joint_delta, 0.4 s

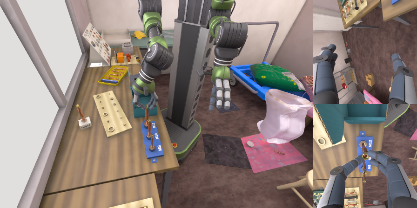R joints -48 24 57 -37 -78 -94, 470 127 161, -8 0 -100, -84 53 7, 10, tips 0 -11 145, 12 14 147, -12 19 147. L joints 29 -23 122 0 -94 1, 380 389 258, 62 35 -71, -61 -35 -71, 126, tips 0 75 145, 12 -74 147, -12 -74 147. Torso joints 829. Base. Camera 817 478 601, -58 -49 -65, -65 76 1

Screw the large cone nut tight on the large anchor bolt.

R516574379552340813490t500512494i500482493m500500500
